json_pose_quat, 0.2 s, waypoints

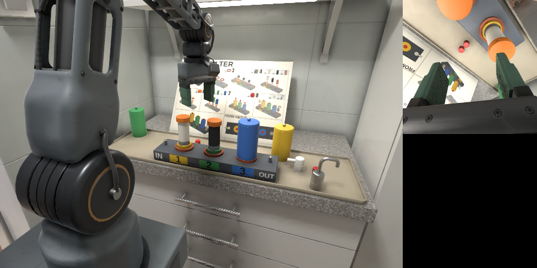R 477 -14 186, 0 0 -100, -83 56 0, 68. Camera -133 -261 364, 85 33 -40, 36 -93 -2
{"arm": {"position": [0.477, -0.014, 0.186], "rotation": [0.002, 0.471, -0.882, 0.001], "gripper": 0.068}}

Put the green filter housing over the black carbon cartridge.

{"arm": {"position": [0.491, 0.044, 0.176], "rotation": [-0.001, 0.644, -0.765, -0.002]}}
